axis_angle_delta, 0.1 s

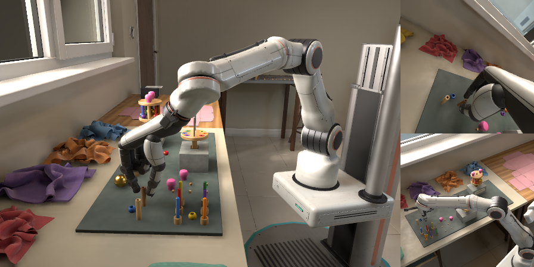R 718 248 59, 0 0 -100, 81 -59 0, 5, tips 21 48 177, 22 86 178, 9 62 106, -14 57 94, -30 56 85. Base. Camera 745 937 410, -23 -93 -30, -97 23 1

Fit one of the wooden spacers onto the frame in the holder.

gripper: 0.0; thumb: 0.0 0.7 0.0; index: 0.1 -0.6 0.0; middle: 0.0 0.0 0.0; ring: 0.0 0.0 0.0; little: 0.0 0.0 0.0
base: 0.0 0.0 0.0
